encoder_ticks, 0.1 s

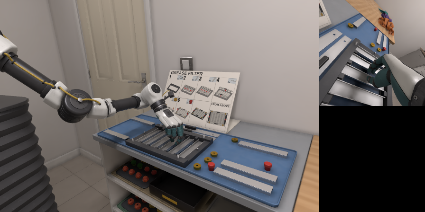R joints 22 36 58 -5 -88 94, 380 -640 885, -2 -1 -100, -34 -94 1, 12, tips 15 34 124, 24 59 126, 6 64 127, -10 41 65, -22 40 58. Torso joints 441. Base. Camera -330 -943 1284, 85 43 -30, 43 -90 -7
2295,2457,2708,1995,1049,3120,12,15,34,124,24,59,126,6,64,127,-10,41,65,-22,40,58,441,0,0,2048

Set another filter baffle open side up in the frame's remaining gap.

2290,2468,2740,2007,1020,3113,11,15,34,124,24,59,126,6,60,126,-10,40,66,-21,40,59,441,0,0,2048
